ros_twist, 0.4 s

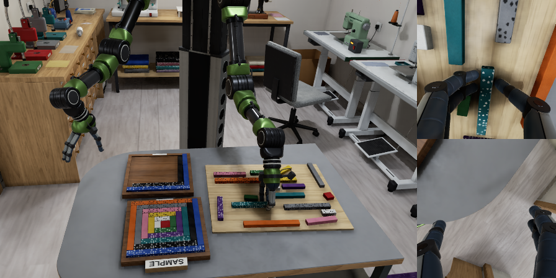R 685 -98 97, 20 2 -98, 96 -22 19, 126, tips 0 -75 146, 12 74 147, -12 74 147. L 528 591 27, 0 0 -100, 86 51 0, 25, tips 0 22 145, 12 -20 147, -12 -21 147. Base. Camera 1437 773 828, -77 -36 -52, -45 89 4

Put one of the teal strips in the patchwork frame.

right_twist: {linear: {x: 0.000, y: 0.000, z: 0.000}, angular: {x: 0.00, y: 0.00, z: 0.00}}
right_gripper: {position: 0.126}
right_thumb: {thumb_x: 0.000, thumb_y: 0.000, thumb_z: 0.000}
right_index: {index_x: 0.000, index_y: 0.000, index_z: 0.000}
right_middle: {middle_x: 0.000, middle_y: 0.000, middle_z: 0.000}
left_twist: {linear: {x: 0.000, y: 0.000, z: 0.000}, angular: {x: 0.00, y: 0.00, z: 0.00}}
left_gripper: {position: 0.011}
left_thumb: {thumb_x: 0.000, thumb_y: -0.011, thumb_z: 0.000}
left_index: {index_x: 0.000, index_y: 0.011, index_z: 0.000}
left_middle: {middle_x: 0.000, middle_y: 0.007, middle_z: 0.000}
cmd_vel: {linear: {x: 0.000, y: 0.000}, angular: {z: 0.000}}
